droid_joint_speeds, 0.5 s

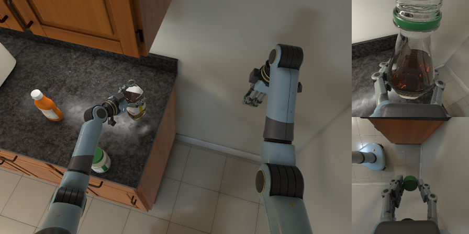R joints 66 -12 49 5 -110 -80, 650 -80 1283, 6 17 -98, 100 3 7, 35. L joints 21 23 68 64 -40 -53, 664 358 1093, 82 -33 -46, -39 -92 -4, 73. Torso joints 705. Camera 122 27 2039, 45 13 -88, 28 -96 0

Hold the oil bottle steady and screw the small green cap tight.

[0.02, -0.02, -0.04, -0.02, 0.01, 0.01, 0.77, 0.08, -0.31, 0.09, -0.23, -0.28, -0.17, 0.36, 0.000]
